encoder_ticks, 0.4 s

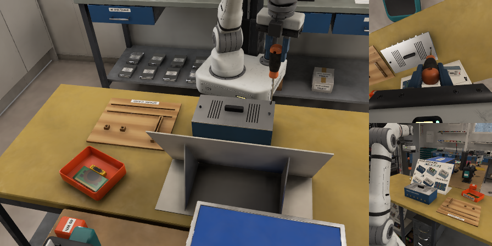R joints -39 16 71 0 94 -142, 459 320 1184, 1 0 -100, 0 100 0, 31. Torso joints 399. Camera 1295 542 1712, -62 -40 -67, -49 87 -7
1607,2224,2851,2046,3112,438,31,399

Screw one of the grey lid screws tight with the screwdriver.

1609,2220,2909,2046,3059,436,0,399
